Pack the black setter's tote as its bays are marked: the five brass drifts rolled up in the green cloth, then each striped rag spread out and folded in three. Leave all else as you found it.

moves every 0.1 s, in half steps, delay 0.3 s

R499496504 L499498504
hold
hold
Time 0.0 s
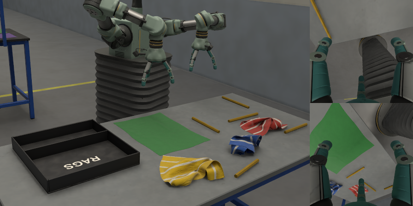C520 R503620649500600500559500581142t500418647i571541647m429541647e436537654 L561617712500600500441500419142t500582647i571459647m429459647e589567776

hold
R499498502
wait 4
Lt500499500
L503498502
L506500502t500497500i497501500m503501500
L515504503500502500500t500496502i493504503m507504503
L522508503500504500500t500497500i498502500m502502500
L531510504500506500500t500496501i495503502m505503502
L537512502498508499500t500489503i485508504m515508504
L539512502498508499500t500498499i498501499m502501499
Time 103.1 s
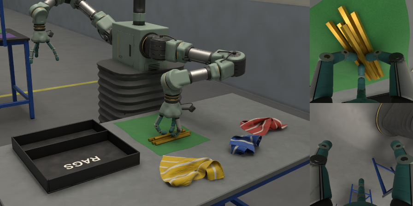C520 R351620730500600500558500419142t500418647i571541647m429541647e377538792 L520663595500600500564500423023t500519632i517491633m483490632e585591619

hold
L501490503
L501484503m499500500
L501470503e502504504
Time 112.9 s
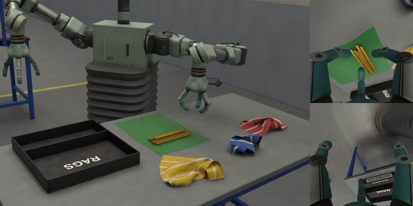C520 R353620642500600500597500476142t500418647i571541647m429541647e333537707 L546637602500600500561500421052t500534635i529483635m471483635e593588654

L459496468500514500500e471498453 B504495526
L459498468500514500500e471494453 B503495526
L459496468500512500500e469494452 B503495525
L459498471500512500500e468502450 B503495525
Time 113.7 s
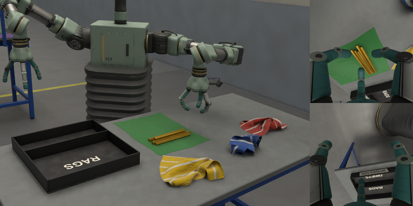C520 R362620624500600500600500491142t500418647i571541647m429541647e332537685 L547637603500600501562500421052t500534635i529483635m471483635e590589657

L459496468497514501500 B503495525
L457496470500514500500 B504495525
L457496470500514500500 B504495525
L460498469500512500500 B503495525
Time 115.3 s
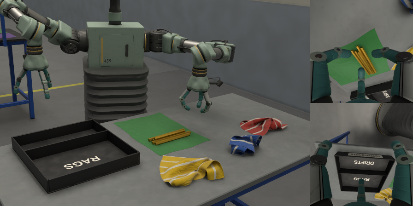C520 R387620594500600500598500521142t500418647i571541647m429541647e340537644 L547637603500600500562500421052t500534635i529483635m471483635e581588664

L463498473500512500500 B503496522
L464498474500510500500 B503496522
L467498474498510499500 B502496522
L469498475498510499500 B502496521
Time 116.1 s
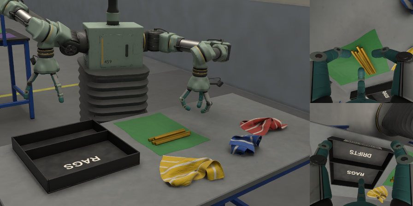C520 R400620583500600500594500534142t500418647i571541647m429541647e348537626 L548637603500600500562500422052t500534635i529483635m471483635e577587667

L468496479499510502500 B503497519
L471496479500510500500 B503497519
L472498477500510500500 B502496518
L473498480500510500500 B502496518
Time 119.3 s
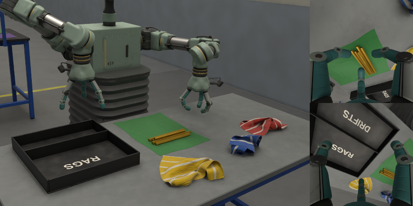C520 R437620566500600501579500561142t500418647i571541647m429541647e374537590 L548637603500600500562500422052t500534635i529483635m471483635e564585672

L497496501500502500500 B501500502
hold
hold
L499498502
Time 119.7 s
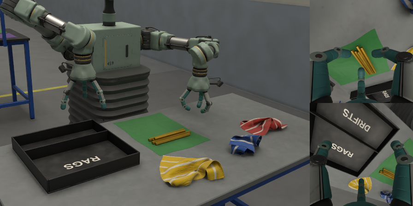C520 R438620566500600500579500562142t500418647i571541647m429541647e375537589 L548637603500600500562500422052t500534635i529483635m471483635e564585672

hold
hold
hold
hold
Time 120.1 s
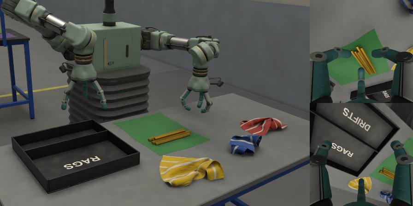C520 R438620566500600500579500562142t500418647i571541647m429541647e375537589 L548637603500600500562500421052t500534635i529483635m471483635e564584671

Lt500502501i502499502m498499502
Lt500512508i511494509m489494509
Lt500527512i526485513m474485513
Lt500539510i535480510m465480510
Lt500533504i530482503m470483503
Lt500521499
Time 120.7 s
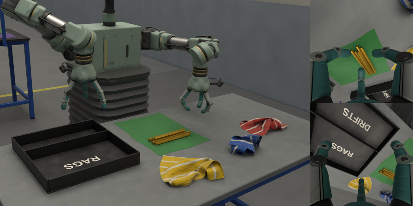C520 R438620566500600500579500562142t500418647i571541647m429541647e375537589 L548637603500600500562500421059t500537638i532481638m468481638e564584671

Lt500510498i507496498
hold
hold
hold
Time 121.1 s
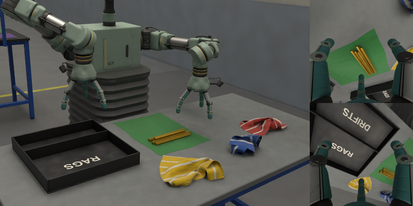C520 R438620566500600500579500562142t500418647i571541647m429541647e375537589 L548637603500600500562500421141t500578648i569460648m432460647e564584671

R505498503500496500500 Lt500499500
R511500505500492500500t500503500i498499500m502499500 Lt500497500i499501500m501500500
R524504504500486500500t500505502i494496503m506496503 L500498500t500494501i494504502m506503502
R537508505500478500500t500503500i498499500m502499500 L500500500t500497500i497502500m502501500
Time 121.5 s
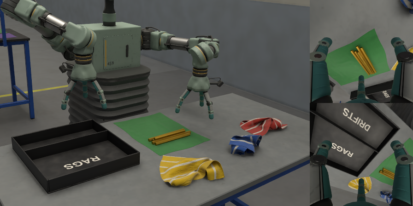C520 R438620566500600500579500562142t500418647i571541647m429541647e375537589 L548637603500600500562500421142t500582646i571459647m430459647e564584671

R549512506500472500500t500504501i495497502m505497502 L501502498t500496501i494503502m505503502
R556514505500466500500t500511503i485491504m515491504 L501502498t500488503i485508504m515509504
R561514506498462499500t500503499i499499499m501499499 L501502498500502500500t500497500i498501499m502501499
R562516507498460499500i502501497m498501497 L499502497t500499499
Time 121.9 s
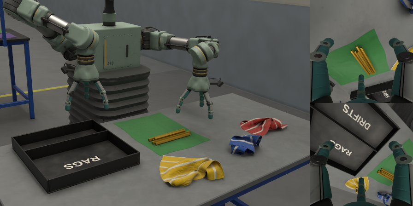C520 R442621566500600501573500569139t500422648i567539648m433539648e380537587 L547637603500600500562500421138t500577647i567462647m433461648e563585671

R564516508500460500500t500498497i505503496m495503496 L499502497t500502498i504498497m495497497
R564516508500460500500t500502499i501501498m499501498 L499502497t500499499i500500498m499500498
R562516507500462500500t500505500i497499499m503499499e563524477 L499502497t500496499i497502499m502502499
R562516507498462499500t500506500i496498500m504498500e555532474 L499502497t500494500i496502500m503502500
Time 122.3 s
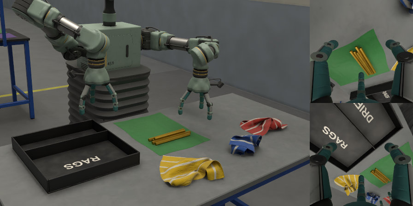C520 R452624566500600500557500582130t500427647i563536648m437536648e390537584 L548638602500600500561500421128t500573647i562464648m438464648e563585670

R562516507498462499500i496498500m504498500e557532475 L499502497i496502500m504502500
R563514505498460499500t500502500i496497500m504497500 L499502497i495503500m504502500
R563514505501460498500t500501500i496497500m504497500 L499502497500502500500t500499500
R565516506501460498500t500505500i496498500m504497500 L501502498t500495500i496503500m504502500
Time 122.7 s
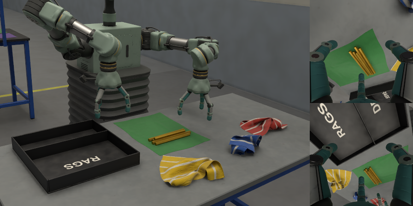C520 R462627567499600500537500593122t500432647i560535647m440535647e400541581 L548639601500600500561500421121t500568647i559466647m439465647e562585669

R564516508500462500500t500508500i496498500m504498500e560534484 L501502498i495503500m504502500
R562516507498462499500t500506500i495498500m505498500e551554476 L499502497t500494500i495503500m507504500
R561516506498462499500t500506500i496497500m505498500e544574469 L498502499t500494500i495502500m504502500
R559516505500462500500t500503500i496497500m505497500e541586467 L498502499i495503500m504502500
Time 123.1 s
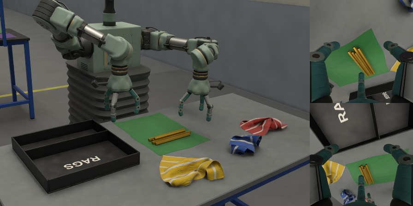C520 R471629567500600500519500598114t500435647i556532647m444532647e407542580 L548639600500600501561500420113t500565647i555468646m443467647e562585669

R547512504500470500500t500506500i496497500m504497500e536576474 L499502497t500494500i496502500m504502500
R528506504t500499500i495498500m504497500e523552484 L499502497497502501500t500500499i497502500m504503500
R512500503499492497500t500501500i496498500m504498500 Lt500499500m504503500
Rt500501500 Lt500499500m503502500
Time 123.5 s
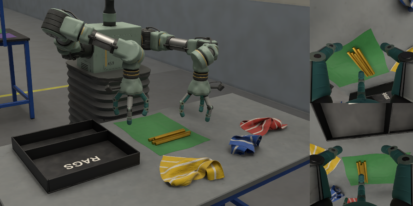C520 R483633568499600500494500600100t500443647i551529647m450529647e416555574 L548640599500600501560500420099t500557647i548472646m449470647e561586668

Rt500503500 L498498503500500500500t500500501i497502500
Ri494497500m506497500 Lt500493500i489506500m510506500
R501498503t500507500i487493499m512493499 L499498502t500499500i498501500m502501500
Rt500501500i498499500m502499500 Lt500499499i503498500m499499500
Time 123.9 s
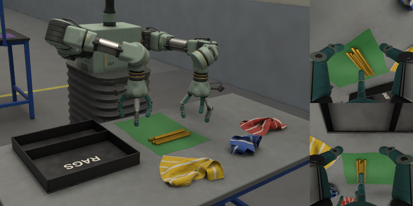C520 R485633568500600500489500599093t500444647i547527646m453527646e416558573 L548641598500600500560500420093t500556647i547473646m453473647e561586668

Ri504502500m496502500
hold
L499496504
R498494506m498501500
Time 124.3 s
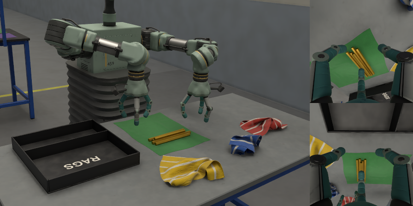C520 R485633568500600500488500599080t500449647i540523646m460523646e416558573 L548641598500600500560500420087t500553647i544475647m456475647e561586668

L501496506
hold
hold
hold
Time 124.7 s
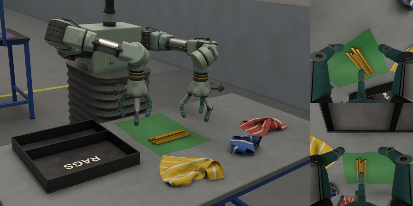C520 R485633568500600500488500599089t500447647i546526646m455526646e416558573 L548641598500600500560500420090t500553646i546473646m454473647e561586668

hold
R498496503
R493492503502502501500
R489486502503504499500
R483476501507508497500
R475468498510512495500
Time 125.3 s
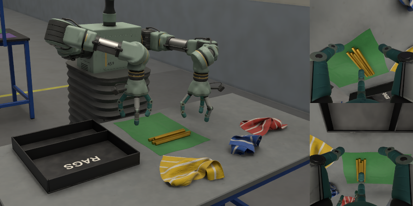C520 R485633569500600500489500599089t500447647i546526646m454526646e416558573 L548641599500600500560500420090t500553646i546473646m454473647e561586668

R468460498513516494500e463486502
R460456495514520493500e455480504
R453452491514524490500e445476507
R443452485514528490500e432480509
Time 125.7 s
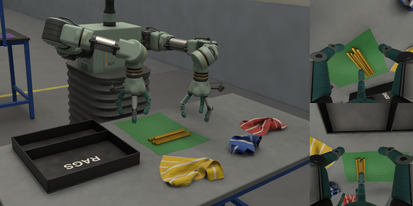C520 R483630568502600503492497600089t500447647i546526646m454526646e413557573 L548641599500600500560500420090t500553646i546473646m454473647e561586668

R435454479512530489500e423482512
R425460473511534486500e415482517
R418466468510536485500e408484521
R412474467510540485500e403488525
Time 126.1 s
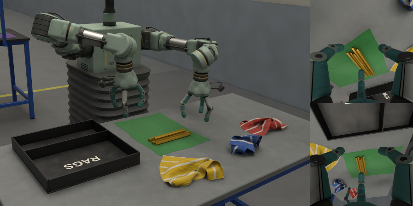C520 R475622566508599511506488599089t500447647i546526646m454526646e399552575 L548641599500600500560500420090t500553646i546473646m454473647e561586668

R408480469511542483500e399496527
R408486473513544480500e394504531
R408492481516546475500e389516535
R411500487519548471500e388528540
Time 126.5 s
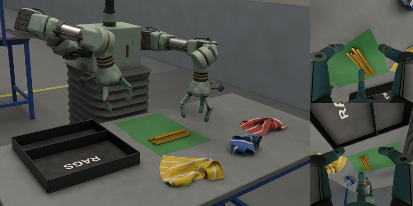C520 R463618562518597514523482596089t500447647i546526646m454526646e387550578 L548641599500600500560500420090t500553646i546473646m454473647e561586668

R418506494523548468500e386542543
R427514503526548464500e395556541
R441520510531548460500e399570542
R457528518534546458500e407584540
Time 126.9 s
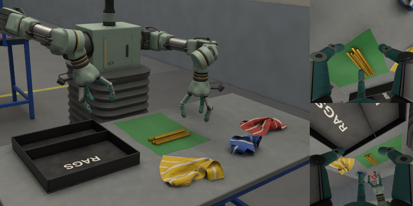C520 R449616557534593515543470585089t500447647i546526646m454526646e368552584 L548641599500600500560500420090t500553646i546473646m454473647e561586668

R476532522535540454500e419600536
R492534523528530449500e430618534
R510536518512516446500e447630530
R527538510488500442500e466642519
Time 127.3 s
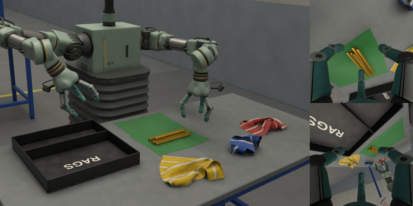C520 R439619558558580517555447564089t500447647i546526646m454526646e349563592 L548641599500600500560500420090t500553646i546473646m454473647e561586668

R546538503463486443500e491650511 Le496504495
R558538502450478448500e513654502
R568538509447474456500e533646493
R576544516456470469500e556634479
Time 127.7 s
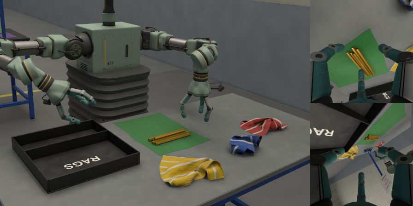C520 R440625560581557515542426553089t500447647i546526646m454526646e339584597 L548641599500600500560500420090t500553646i546473646m454473647e561586668

R578548522466468483500e569612471
R580548528477464495500e581594464
R583546535482462502500e593576456
R586542537483460508500e604562451
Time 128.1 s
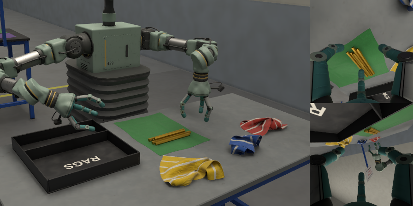C520 R450631560591538514515436575089t500447647i546526646m454526646e342607597 L548641599500600500560500420090t500553646i546473646m454473647e561587668

R592538538481458511500
R595530540478456512500
R597522542477454514500
R594512542475456517500
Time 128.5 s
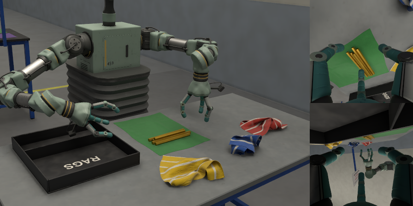C520 R464640565587539529497445584089t500447647i546526646m454526646e356620590 L548641599500600500560500420090t500553646i546473646m454473647e561587668

R591504540472456518500
R586498537470458521500
R582492532467458521500
R575486527466460523500
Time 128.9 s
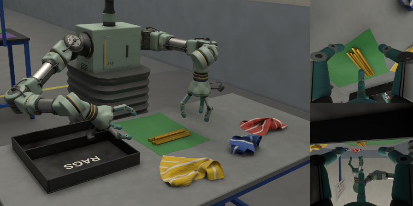C520 R479645571575550544479455587090t500447647i546526646m454526646e375624582 L548641599500600500560500420090t500553646i546473646m454473647e561587668

R569480523463464524500
R562474519463466524500
R554470512463470524500e610434481
R548466507463472524500
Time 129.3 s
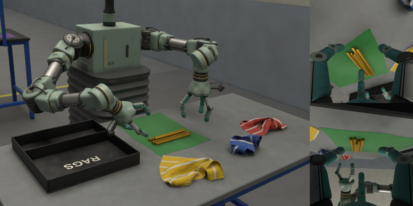C520 R492645577557566550463467586090t500447647i546526646m454526646e394619574 L548641599500600500560500420090t500553646i546473646m454473647e561587668

R541462503463476524500
R534460498461480523500
R528462494461484523500
R521464490463486524500
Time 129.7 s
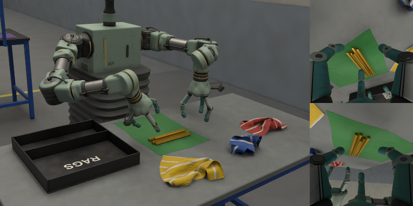C520 R501642578538581544450478584090t500447647i546526646m454526646e411608571 L548641599500600500560500420090t500553646i546473646m454473647e561587668

R511470486465488525500e561436509
R503476481466490523500
R495482478469494523500
R488488475471496522500
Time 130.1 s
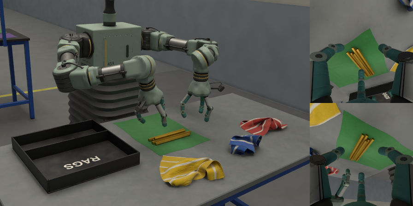C520 R505636577523593528444489582090t500447647i546526646m454526646e423595570 L548641599500600500560500420090t500553646i546473646m454473647e561587668

R485492476475498520500
R485494479480498516500
R488496482483500511500
R489496488487500508500
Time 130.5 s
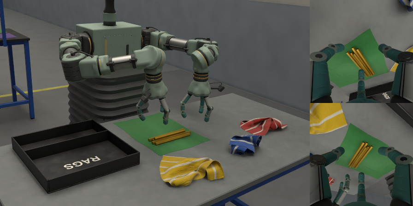C520 R505634573509599512441496581090t500447647i546526646m454526646e430586571 L548641599500600500560500420090t500553646i546473646m454473647e561586668

R491498492
hold
hold
hold
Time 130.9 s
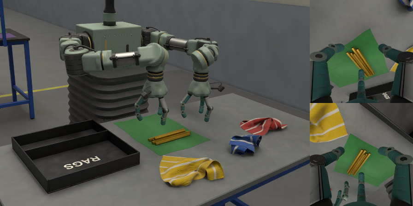C520 R503633569502600502441499581090t500447647i546526646m454526646e432582572 L548641599500600500560500420090t500553646i546473646m454473647e561586668

hold
R502502504t500507500i494496500m506496500 L497500501t500493500i494504500m506503500
R507508504t500512500i489494500m511494500 L498506499t500487500i489506500m510506500
R517522504499500502500t500512500 L496514495m510506500
R525534502t500512500i490494500m510494500 L497522491t500488500i490506500m510506500
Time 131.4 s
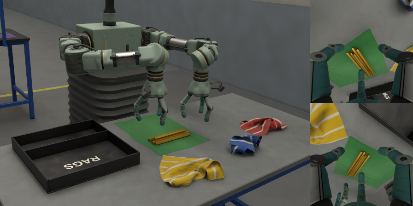C520 R502633568500600500441500581088t500448647i545526646m455526646e432582572 L548641599500600500560500420088t500552646i545474646m455474647e561586668

R532548502t500504499i495497499m505497499 L496530488t500497500i496503499m505503499
R537556502t500512497i484491496m516491496 L495536485500502500500t500489498i485509496m515509496
R534558503t500502500i498499500m502499500 L497538486t500499500i499501500m501501500
R528558504t500510498i489494497m511494497 L496538488t500490498i489506497m511507497
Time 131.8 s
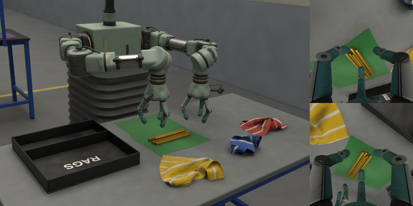C520 R506639568499600500441500581060t500463647i533519646m467519646e436584573 L548644597500600500560500420061t500538646i534481646m466481647e560588667

R518554502t500497501i505503502m495503502 L497538493t500502501i503498502m496498502
R511550502t500498501i503502502m497502502 L497538498m499499501
R503546502i505503502m495503502 L497536501t500504502m495497502
R501542503e510538507 L497532501t500501501i502499501
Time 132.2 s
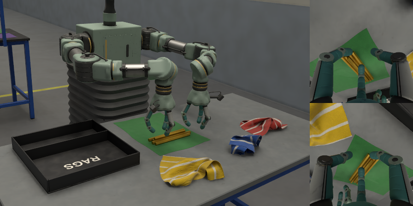C520 R511647568499600500441499581043t500470645i525515644m475515644e440589575 L547650595500600500559500419045t500531645i526485644m474485645e558591665

R499536502 L499528502m499499500
R499530502 L499524502
R499522502 L499516502
R498514503 L498510503
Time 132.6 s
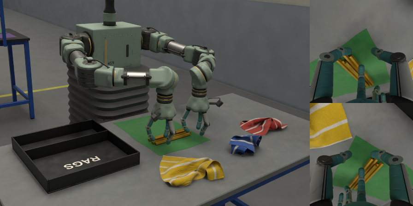C520 R512655568499600500441500581052t500466647i529517646m471517647e441594575 L547656594500600500559500419053t500535647i530483647m470483647e557595664

L498504503
hold
hold
R499498502
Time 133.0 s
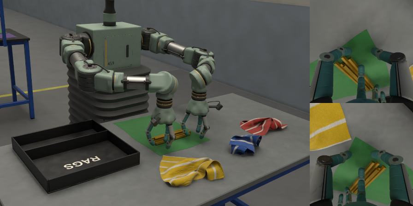C520 R512659568500600500441500581052t500466647i530517646m471517647e441598576 L547659594500600500559500419053t500535647i530483647m470483646e557598664

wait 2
R499498504 L501500503
R499500504 L501502503
R502504504 L501504503
R502508504 L501506503
R502510504 L502508501498500499500
R502510504 L503510502
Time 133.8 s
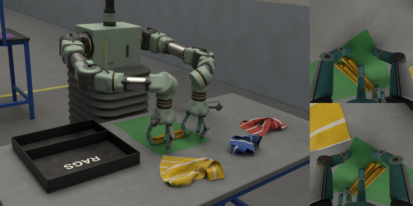C520 R512660568500600500441500581052t500466647i530517646m471517647e442598576 L547660594500600500559500419053t500535647i530483647m470483646e557598664

hold
R501504503 L501504503
hold
hold
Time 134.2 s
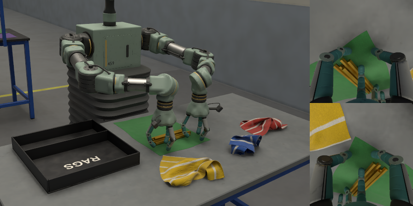C520 R512662568500600500441500581052t500466647i530517646m471517647e442600576 L548662594500600500559500419053t500535647i530483647m470483646e557599665

hold
hold
hold
hold
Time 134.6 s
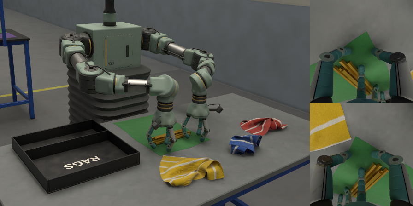C520 R513662568500600500441500581052t500466647i530517646m471517647e442600576 L548662594500600500559499419053t500535647i530483647m470483646e557600665

R498500503 L498500503
R499502502 L498502503
R499504502 L499504504
R499504502 L501504503
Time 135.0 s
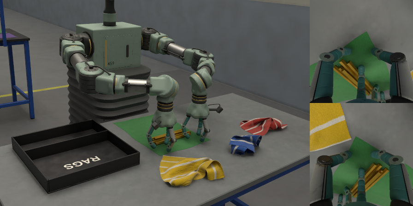C520 R513662568500600500441500581052t500466647i530517646m471517647e442600576 L548662594500600500559499419053t500535647i530483647m470483646e557600665

R498504503 L501504503
R498504503 L499506502
R499504502
L499504502
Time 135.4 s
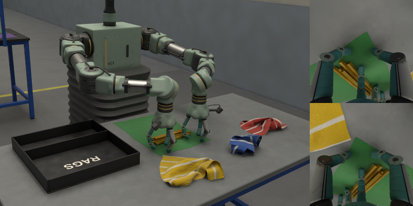C520 R513663568500600500441500581052t500466647i530517646m471517647e442600577 L548663594500600499559499419053t500534647i530483646m470483646e557600665

R499504502
Rm499501501
hold
Lm500500501
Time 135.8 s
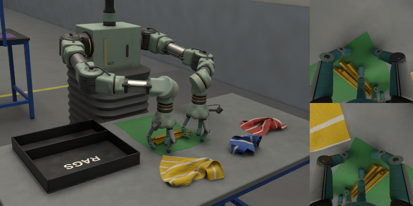C520 R513663568500600500441500581052t500466646i530517646m471517646e443601577 L548663594501600500559499419053t500534647i530483646m470483646e557600664

Ri501500501
hold
Rm498501501
Rt500501501i499500501m500500501 Lt500498499i499501500m501502500
Rt500504499i495497499m505497499 Lt500496499i496503499m504503499
R498504503t500510497i488493496m512493496 L498504503t500491498i490506497m510506497
Rt500514496i483490494m517490494 Lt500488496i485509494m516509494
R497502501498500499500t500510497i488493496m514492495 L499502504t500489496i486508495m516509494
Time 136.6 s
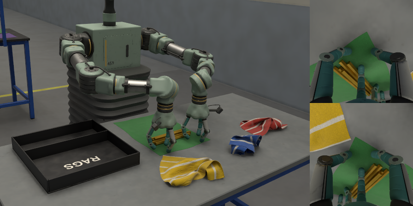C520 R513663568500600500441500581052t500466647i529517647m471517647e443601577 L548663594500600499559500419052t500533646i530483646m471483647e557600664

R496498502t500495503i506503503m495503503 Lt500504502i504497503m496498502
R495498504t500490504 L497498505t500509505
R498496503t500488504i510506504m490506504 L498496503t500511505
Rt500491503i506504502m494503502 Lt500509503i506497502m495497502
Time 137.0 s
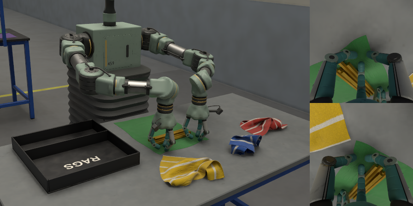C520 R513664568500600500441500581020t500479643i515508642m485508642e442601577 L548664594500600500559500419021t500521642i515491641m485491641e557601665

Rt500494502i505503501m495503501 Lt500507502i505498501
Li504498501
Ri504502501m496502501 Li504498501
hold
